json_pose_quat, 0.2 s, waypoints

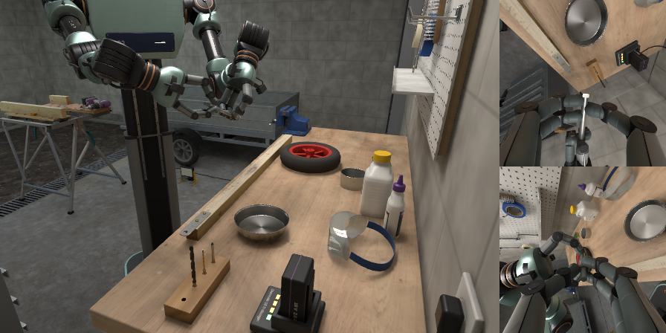R 641 100 1223, -9 87 -48, 16 -46 -87, 1, tips 0 -12 144, 12 7 146, -12 4 146. L 638 152 1186, 40 -43 -81, 91 28 30, 1, tips 0 11 129, 12 -6 130, -12 -7 130. Camera 1409 -112 1390, -86 35 -38, 38 93 0
{"right": {"position": [0.641, 0.100, 1.223], "rotation": [0.512, -0.854, -0.093, -0.001], "gripper": 0.001, "thumb": [0.000, -0.012, 0.144], "index": [0.012, 0.007, 0.146], "middle": [-0.012, 0.004, 0.146]}, "left": {"position": [0.638, 0.152, 1.186], "rotation": [0.303, 0.600, 0.739, -0.044], "gripper": 0.001, "thumb": [0.000, 0.011, 0.129], "index": [0.012, -0.006, 0.130], "middle": [-0.012, -0.007, 0.130]}}

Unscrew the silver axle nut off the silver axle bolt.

{"right": {"position": [0.641, 0.100, 1.224], "rotation": [0.495, -0.807, -0.298, -0.125], "gripper": 0.000, "thumb": [0.000, -0.004, 0.141], "index": [0.012, 0.002, 0.143], "middle": [-0.012, -0.002, 0.144]}, "left": {"rotation": [0.303, 0.596, 0.742, -0.044], "gripper": 0.000, "thumb": [0.000, -0.003, 0.119], "index": [0.012, 0.005, 0.122], "middle": [-0.012, 0.006, 0.121]}}
